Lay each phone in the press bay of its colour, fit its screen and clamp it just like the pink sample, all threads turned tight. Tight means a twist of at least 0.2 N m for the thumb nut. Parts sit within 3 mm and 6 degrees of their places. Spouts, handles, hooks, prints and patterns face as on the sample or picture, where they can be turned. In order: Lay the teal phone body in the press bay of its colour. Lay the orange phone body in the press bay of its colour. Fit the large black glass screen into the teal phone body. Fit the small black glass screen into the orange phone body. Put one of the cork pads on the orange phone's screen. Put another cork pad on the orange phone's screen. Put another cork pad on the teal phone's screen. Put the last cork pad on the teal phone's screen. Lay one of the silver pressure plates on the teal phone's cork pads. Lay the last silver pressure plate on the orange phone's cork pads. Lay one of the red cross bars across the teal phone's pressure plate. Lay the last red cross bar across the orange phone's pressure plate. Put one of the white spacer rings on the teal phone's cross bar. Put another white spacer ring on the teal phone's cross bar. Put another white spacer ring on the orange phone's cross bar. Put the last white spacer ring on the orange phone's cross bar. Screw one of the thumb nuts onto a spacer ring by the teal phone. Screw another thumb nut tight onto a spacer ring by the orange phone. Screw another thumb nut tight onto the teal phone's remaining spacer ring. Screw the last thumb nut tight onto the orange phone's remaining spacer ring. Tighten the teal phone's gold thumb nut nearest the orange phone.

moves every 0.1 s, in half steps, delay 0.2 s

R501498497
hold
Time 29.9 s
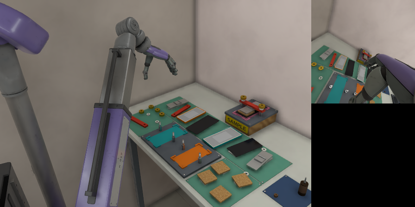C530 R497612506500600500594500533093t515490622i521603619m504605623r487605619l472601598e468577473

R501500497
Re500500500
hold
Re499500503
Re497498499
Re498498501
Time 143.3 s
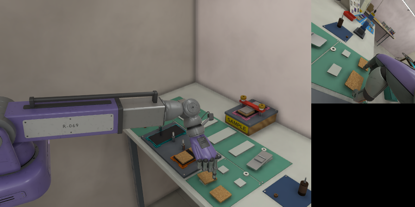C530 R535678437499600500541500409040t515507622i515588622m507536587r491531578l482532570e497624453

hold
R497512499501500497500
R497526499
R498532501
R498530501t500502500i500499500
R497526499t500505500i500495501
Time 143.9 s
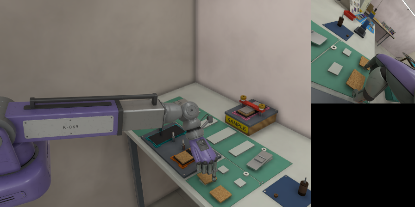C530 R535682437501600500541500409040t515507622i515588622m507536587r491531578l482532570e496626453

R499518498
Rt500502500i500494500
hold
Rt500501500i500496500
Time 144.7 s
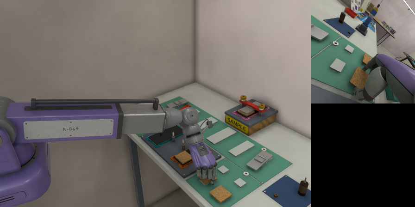C530 R535687437501600500541500409031t515511622i515578623m507536587r491531578l482532570e496631454

Rm500498496r500499496l502499496
Rt501507499i501492500m500498496r500499496
Rm500498496r500499496l501499496
Rm500498496r500499496
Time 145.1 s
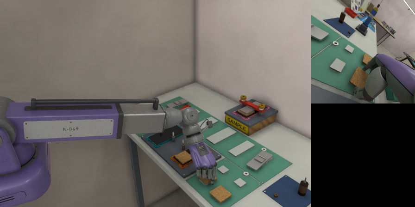C530 R535687437501600500541500409028t515513622i515579623m507535584r492530575l483531567e496631454

R499496498t500506499m500499496r500499496l501500497
R499488498
R496472505m500500497r500500497l501500498
R488454515
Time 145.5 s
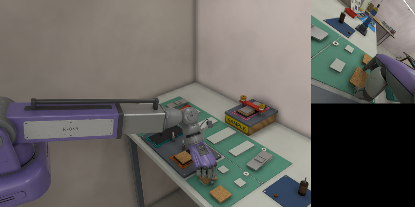C530 R535686437501600500541500409027t515513622i516578623m507533579r492529571l483531563e496631454

R476438533500498500500
R462428551500496500500m500500498r500500497
R448440573500494500500
R435466594500494500500
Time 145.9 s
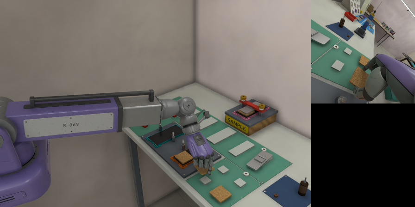C530 R531674444501600500543500410027t515514622i516578623m507533576r492529569l483531561e492620459

R428490605500492500500
R426498609501492502500
R423500611501492502500
R422502614501492502500
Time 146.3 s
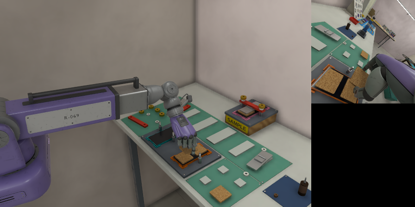C530 R518670462501600499547499412027t515514622i516578623m507533575r492529569l483531561e481617470

R422504614501490502500
R426504609501492502500
R437516592503492501500
R451534571
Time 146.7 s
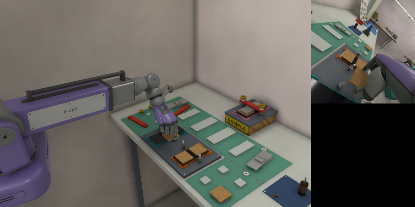C530 R502670485501600499552499415027t515514622i516578623m507533575r492529569l483531561e467617489

R469542544501496502500
R484536523
R494524509
R497512502
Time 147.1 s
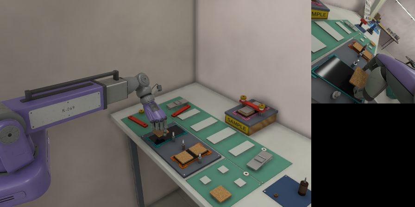C530 R493677498501600499555499416027t515514622i516578623m507533575r492529569l483531561e458622501

R499506498
R499502498
hold
hold
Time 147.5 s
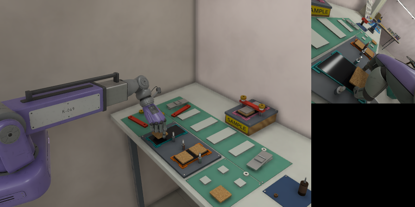C530 R493680499501600500555499417027t515514622i516578623m507533575r492529569l483531561e457625502

hold
R499506496
R499514496501500502500
R499514496
R501510497t500504500i500494500
Rt500501500i500498500r500500499
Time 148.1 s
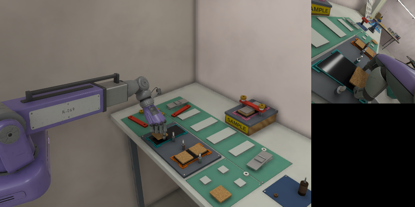C530 R493681499500600500555500417027t515514622i516578623m507533575r492529569l483531561e457626502

R499500498t500499500i500501500r500500499
Rr499500500
Rt500499500r499500500
Rt500498500i500501500r500500499
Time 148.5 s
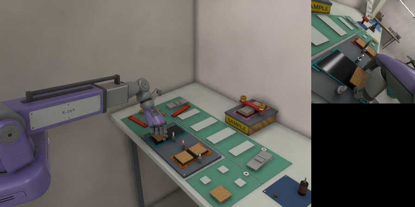C530 R493683499500600500555501417029t515513622i515580623m507533575r492529569l483531561e458627502

Rt500496500i500503500r500500499
Rt500496500
hold
hold
Rt500501500
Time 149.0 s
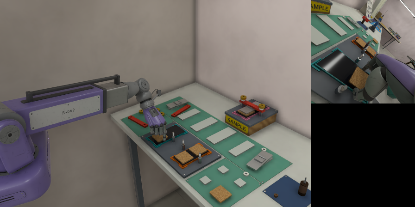C530 R493683499500600500555500417033t515509622i516582623m507533575r492529569l483531561e458627502

Rt500501500
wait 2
R505482489t500498500i500503500m500501503r500500502l500500502
R513466477i500504500m500502507r500501503l500500504
R531466448m500502508r499502505l500500505
R547478419i500502500m500502507r499502505l500500504
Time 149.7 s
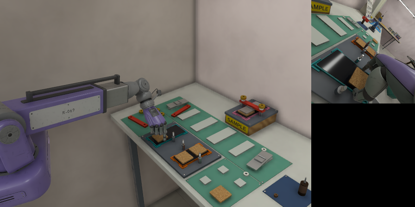C530 R493682498500600500555500417035t515509622i516584623m507533576r492529570l483530561e458626501

R560486395m499502505
R566488386i500501500r500500502l500501503
R569490383r500500502
R570492381m500500501l500501502
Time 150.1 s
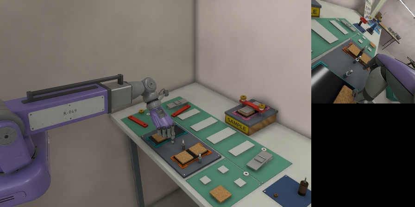C530 R502677484499600501555501417039t515507622i516587623m507536585r491531576l483530566e465622489

R570496381l500501502
R570498381l500501502
R569500380l500501502
R569504380
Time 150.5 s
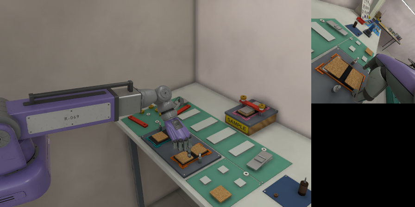C530 R517675460499600501555501417040t515507622i516587623m506536587r491531578l482531569e477621469

R570506381
R570508384
R560508398
R545508420
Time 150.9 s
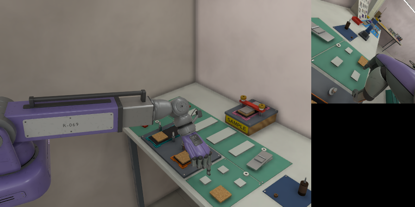C530 R531676436499600501555501417040t515507622i516587623m506536587r491531578l482532570e489621450

R530506447
R518504469
R509502482
R503500491
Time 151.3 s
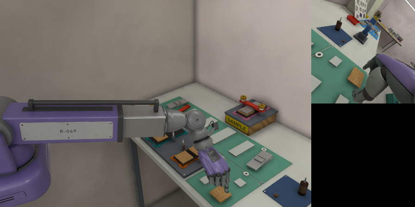C530 R541677419499600501555501417040t515507622i516587623m506536587r491531578l482532570e499623436

R502498496
hold
hold
hold
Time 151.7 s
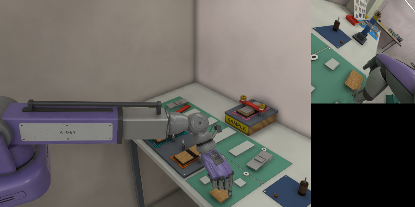C530 R543678417500600500555501417040t515507622i516587623m506536587r491531578l482532570e500623434

hold
hold
R497500499
hold
R497498499
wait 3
R500512500
R500526500499500498500
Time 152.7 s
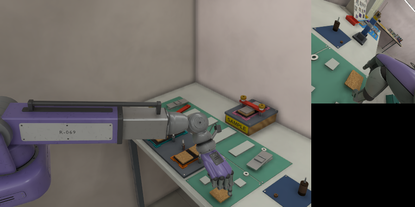C530 R543678417500600500555500417040t515507622i516587623m506536587r491531578l482532570e500623434

R500532500
R500532500t500501500i500499500
R499526498t500504500i500496500
R499516498i499495500
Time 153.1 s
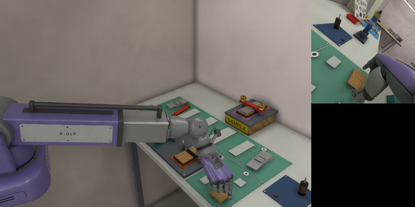C530 R543683417500600500555500417040t515507622i516587623m506536587r491531578l482532570e500627435

R497508499i499494500
Ri500492500
Rt500501500i500492500
Rt500502500i500494500
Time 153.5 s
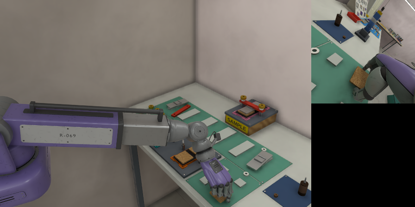C530 R543687417500600500555500417033t515511622i515581623m506536587r491531578l482532570e500631435

Rt500502500i500497500
Rt500506499i500494500m500499497r500499496l501500498
Rm500498496l501499496
Rt500506499i501491500m500498496r500499496
Rm500498496r500499496l501499496
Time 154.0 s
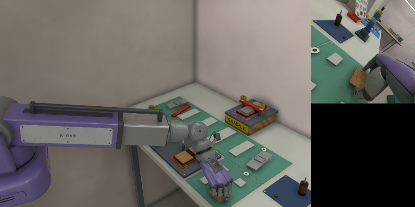C530 R543687417500600500555500417029t515512622i515577623m506535585r491531577l482532568e500631435

Rm501498496r500499496
Rm501499496r500499496l501500497
R500496500m500500497r500499496
R500488500
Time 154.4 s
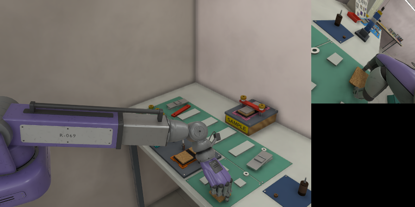C530 R543686417500600500555500417027t515513622i515577623m507533579r491530572l483531563e500631435

R497478507m500500497r500500497
R491466518
R481458544
R469456576
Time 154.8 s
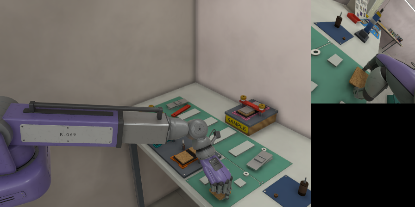C530 R543684418500600500555500417028t515513622i515577623m507533576r492529570l483531561e500629435

R461458600
R458456610
R455462614
R455470616
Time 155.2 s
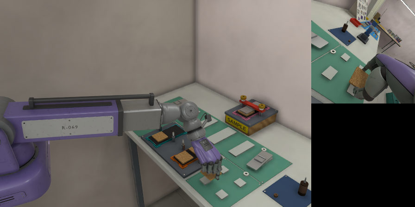C530 R536675435501600499555499417028t515513622i515577623m507533575r492529570l483531561e495622447

R454482619
R454490622
R454494619
R454498619
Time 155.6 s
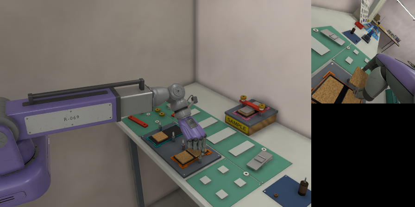C530 R527670459501600499555499417028t515513622i515577623m507533575r492529570l483531561e486617467

R455500621
R455502621
R455504616
R458508610
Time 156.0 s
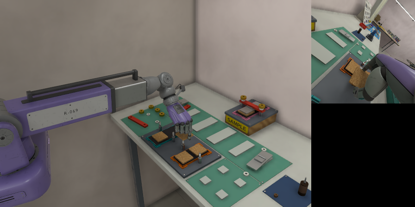C530 R516669487501600499555499417028t515513622i515577623m507533575r492529570l483531561e478617493

R464520591
R475536564
R485540536
R492532517503500501500
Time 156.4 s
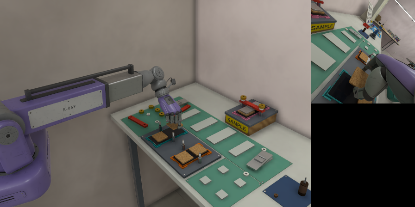C530 R509674506501600499555499417028t515513622i515577623m507533575r492529570l483531561e472621510

R497518507
R498510501
hold
R499500498
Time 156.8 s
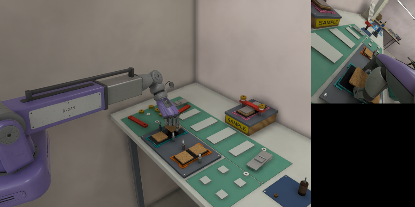C530 R508679509501600500555500417028t515513622i515577623m507533575r492529570l483531561e472625512

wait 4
R499498496
hold
hold
hold
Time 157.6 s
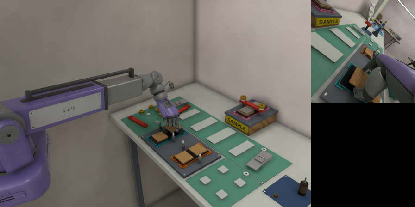C530 R508679509501600500555500417028t515513622i515577623m507533575r492529570l483531561e472625512

R501508497
R501516497499500503500
R499516498
R499512498t500504500i500493500r500500498
Rt500501500i500498500r500500499
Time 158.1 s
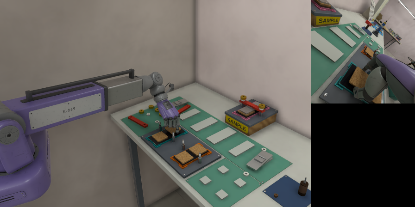C530 R508682509499600500555500416028t515513622i515577623m507533575r492529570l483531561e472627512

Rt500499500i500501500r499500500l500500501
Rr499500500l499500500
Rt500499500i500501500r500500499l501500500
Rt500498500r501500500l501500500
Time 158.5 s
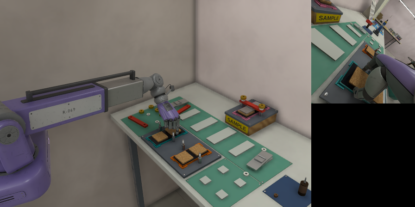C530 R508683509499600500555500416029t515512622i515578623m507533575r492529570l483531561e472628512

Rt500496500i500503500
Rt500495500
Rt500495500i500503500
Rt500494500i500501500
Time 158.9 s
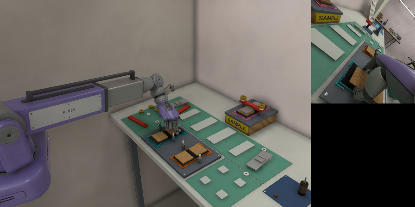C530 R508683509499600500555500416031t515511622i515581623m507533575r492529570l483531561e472628512

Rt500494500
Rt500493500
hold
hold
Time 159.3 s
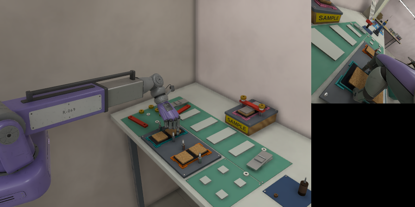C530 R508683508499600500555500416033t515510622i515582623m507533575r492529570l483531561e472628512

Ri500501500m499503511r499502508l499502509
Rt500501500i500496500m499503509r499501505l499501508
Rt500502500m500501503r499500500l500501502
Rm500499496r500499496l501500497
R499494498t500498500i500501500r500499496
